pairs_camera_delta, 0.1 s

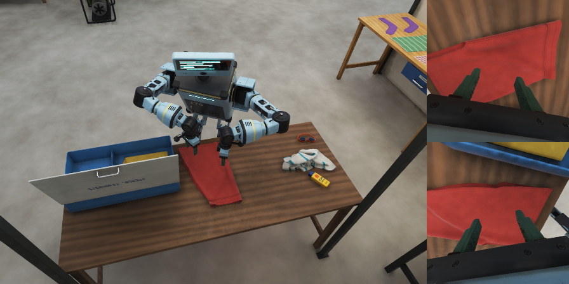R -130 43 1698, 0 66 75, -64 -58 51, 65. L 63 100 1658, -3 66 75, -20 73 -66, 64. Base. Camera 1488, 3 -66 -75

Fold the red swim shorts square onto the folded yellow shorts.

R: position x=+1 y=+12 z=+0 rotation rx=+0.2 ry=-3.7 rz=-4.2 | L: position x=+5 y=+1 z=+10 rotation rx=-0.1 ry=+3.6 rz=+4.2
